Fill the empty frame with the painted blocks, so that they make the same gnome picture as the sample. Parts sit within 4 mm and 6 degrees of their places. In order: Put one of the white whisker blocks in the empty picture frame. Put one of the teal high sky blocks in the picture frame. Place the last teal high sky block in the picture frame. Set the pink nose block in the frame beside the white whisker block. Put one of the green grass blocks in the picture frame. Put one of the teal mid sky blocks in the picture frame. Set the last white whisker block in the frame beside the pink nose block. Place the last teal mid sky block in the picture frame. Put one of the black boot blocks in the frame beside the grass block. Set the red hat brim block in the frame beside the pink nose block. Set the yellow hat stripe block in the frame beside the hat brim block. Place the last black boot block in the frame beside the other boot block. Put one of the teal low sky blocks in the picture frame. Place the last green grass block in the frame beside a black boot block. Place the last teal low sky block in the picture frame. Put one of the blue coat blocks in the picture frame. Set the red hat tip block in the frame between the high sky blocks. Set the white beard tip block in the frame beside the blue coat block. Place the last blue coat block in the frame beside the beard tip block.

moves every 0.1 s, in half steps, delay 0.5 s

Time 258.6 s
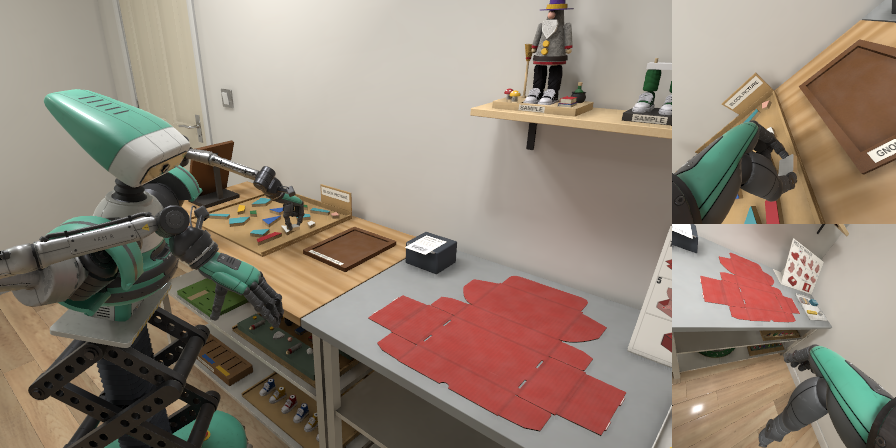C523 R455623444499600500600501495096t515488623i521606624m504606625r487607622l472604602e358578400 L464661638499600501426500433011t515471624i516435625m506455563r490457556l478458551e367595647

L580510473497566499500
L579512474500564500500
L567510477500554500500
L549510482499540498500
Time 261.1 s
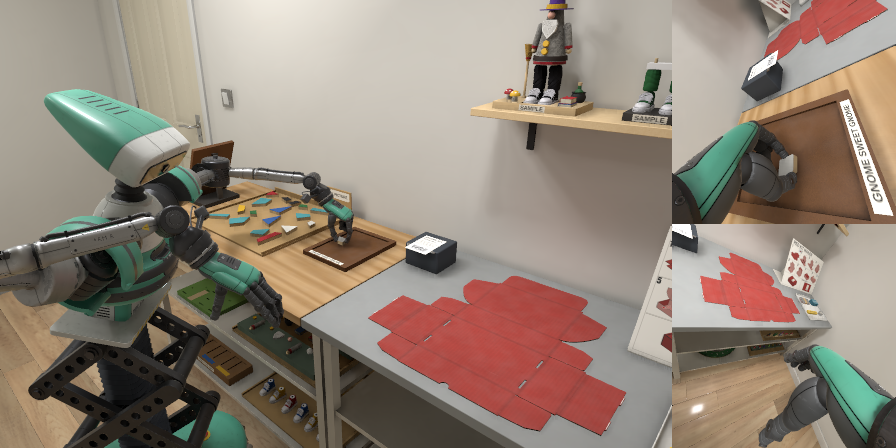C523 R455623444499600500600501495096t515488623i521606624m504606625r487607622l472604602e358578400 L501669626501600499406501534011t515471624i516435625m506455563r490457556l478458551e396613647

hold
hold
Lt500495499i500506499
L500498500t500499500i500501500
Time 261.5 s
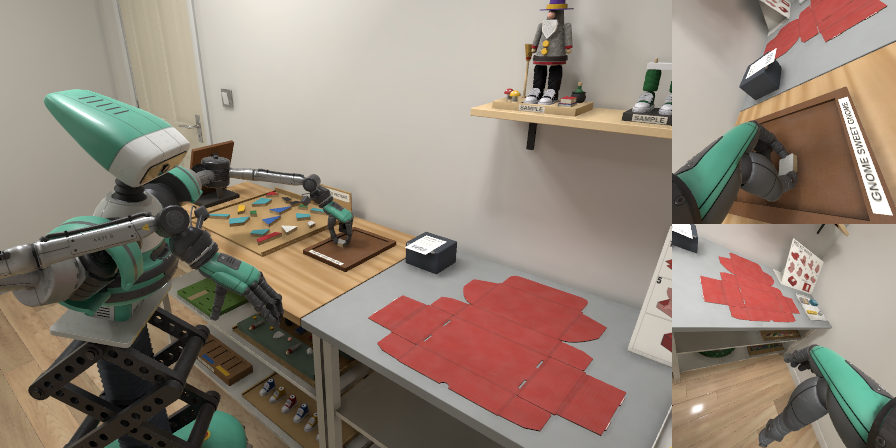C523 R455623444499600500600501495096t515488623i521606624m504606625r487607622l472604602e358578400 L501671626501600499406501534011t516471624i516435625m506455563r490457556l478458551e396613647

Lt500501500i500499500
Lt500501500i500498500
Lt500502500i500498500
Lt500502500i500498500
Lt500502500m500500501
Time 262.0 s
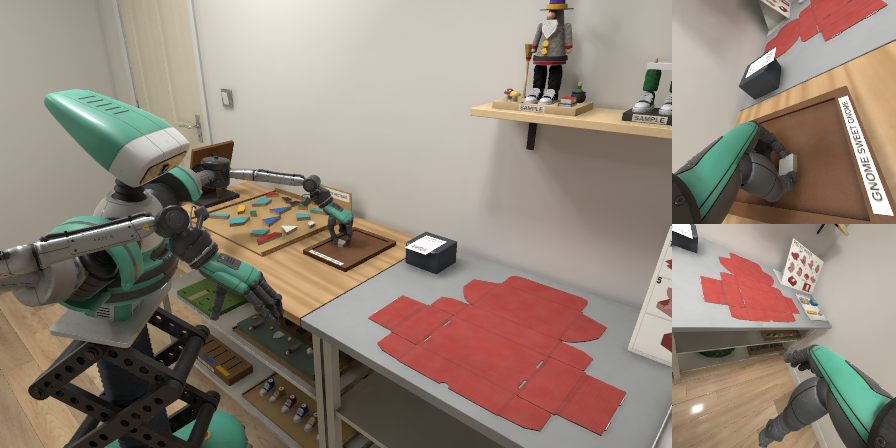C523 R455623444499600500600501495096t515488623i521606624m504606625r487607622l472604602e358578400 L501671626501600499406501534011t516471624i515434626m506455563r490457556l478458551e396613647

Lt500502500m500501505r500501502l500501504
Lm500502507r500502506l500501503
Lt499502500m500502508r500501504l501502506
Lm500500506r500501506l501501504
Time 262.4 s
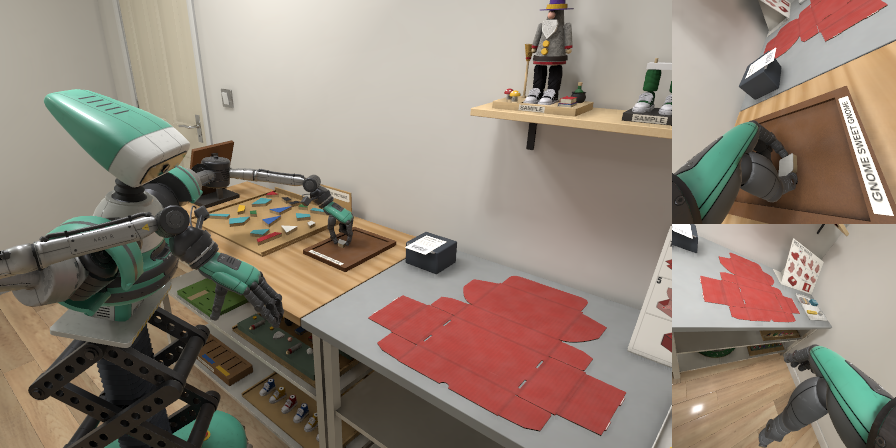C523 R455623444499600500600501495096t515488623i521606624m504606625r487607622l472604602e358578400 L501671626501600499406501534014t516473624i515432626m506455563r490457556l478458551e396613647

Lr500501505l500500503
Lr500502503l500500502
Lm500500502r500500502
Lr500500501
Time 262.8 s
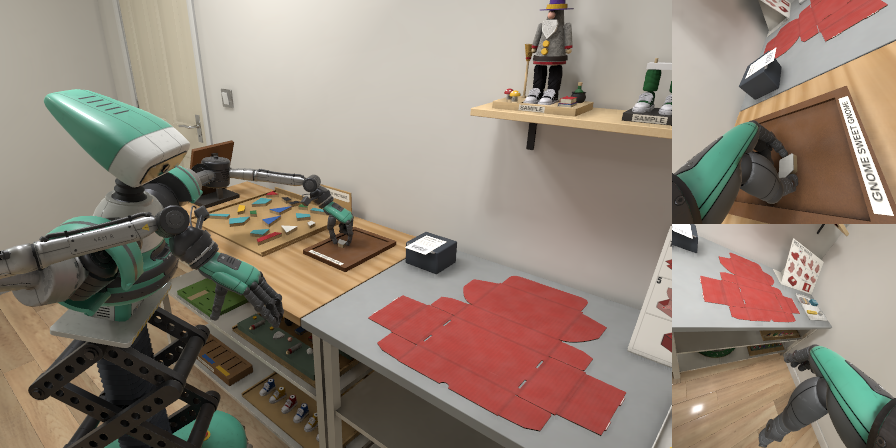C523 R455623444499600500600501495096t515488623i521606624m504606625r487607622l472604602e358578400 L501671626501600499406501534016t516475624i515431626m506457568r490459560l478459554e396613647

L500496500t500502500i500498499l501500501
L500480500t500507500i500493499
L498460501t500513500i500487500
L480460510500488500500t500515500i500485500
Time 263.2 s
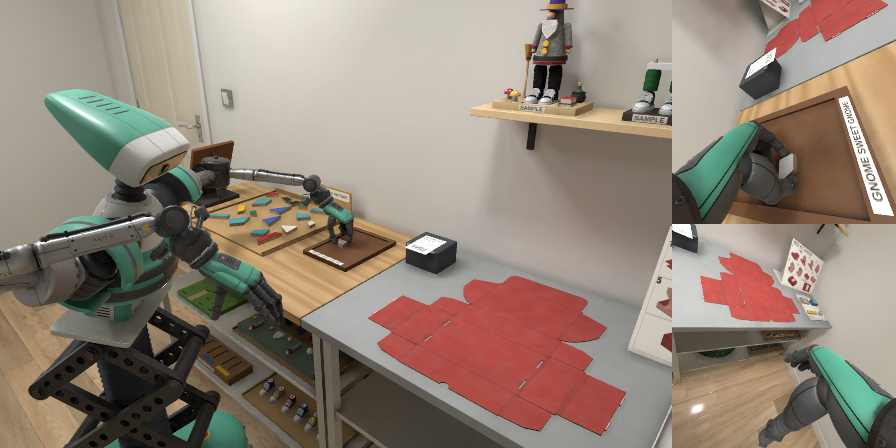C523 R455623444499600500600501495096t515488623i521606624m504606625r487607622l472604602e358578400 L501671626501600499406501534018t515476624i515430626m507457573r490460565l478460559e396613647

L460472523502474499500
L429482541504454500500
L406482554506440499500e403440507
L394484561508432498500e398440498
L390488562507430501500e402446489
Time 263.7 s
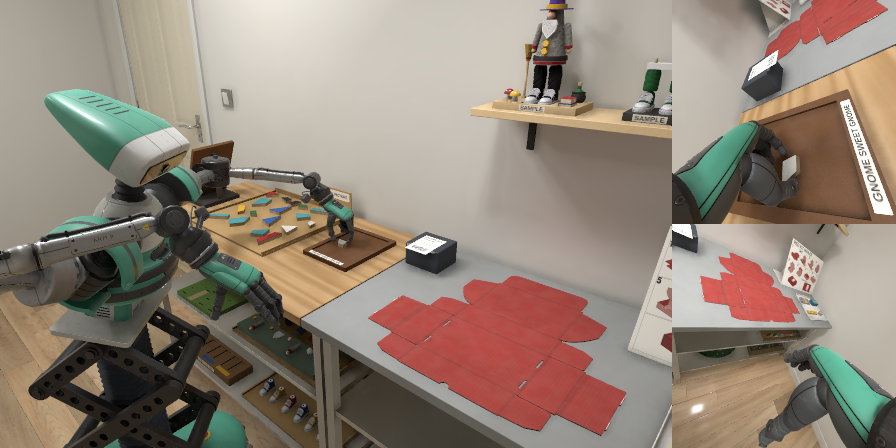C523 R455624444499600500600501495096t515488623i521606624m504606625r487607622l472604602e358578400 L500666626501600499406501533031t515485624i515421625m507457574r490460566l479460559e394611647

L391492564506430504500e413450483
L391494564506430504500
L391494564506430504500
L388498566507430505500
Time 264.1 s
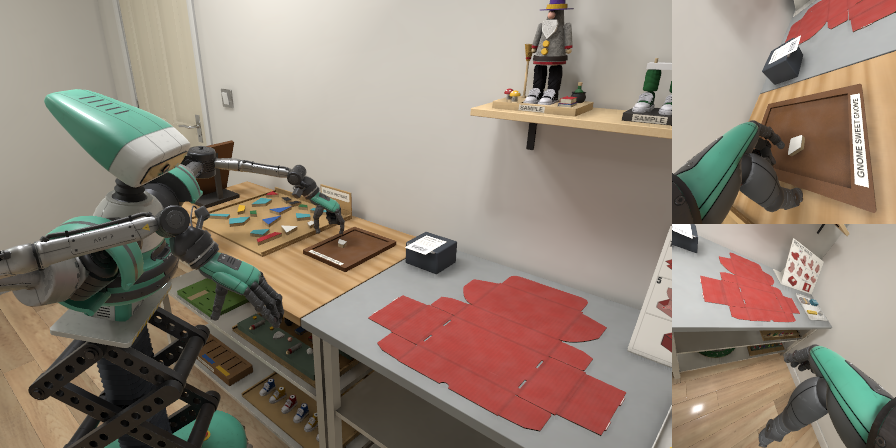C523 R455624444499600500600501495096t515488623i521606624m504606625r487607622l472604602e358578400 L488663633501600502400501506043t515493624i515414625m507457574r490460566l479460559e381603649

L389500568506430508500
L389502568505430509500
L387504569504428507500e461482477
L385504570504428507500e467486479
